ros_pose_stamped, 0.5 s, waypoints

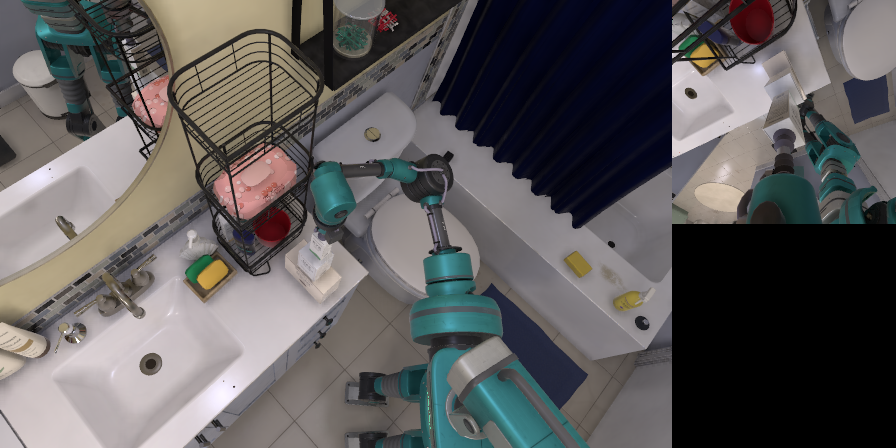R 302 -357 342, 4 1 -100, -86 -51 -3, 0. Camera 373 32 1288, -10 -40 -91, -99 -1 11
pose: {position: {x: 0.3020, y: -0.3569, z: 0.3416}, orientation: {x: -0.868, y: 0.497, z: -0.014, w: 0.011}}
gripper: {position: 0.0000}

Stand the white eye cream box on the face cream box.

pose: {position: {x: 0.3084, y: -0.3620, z: 0.3166}, orientation: {x: -0.865, y: 0.502, z: -0.016, w: 0.007}}
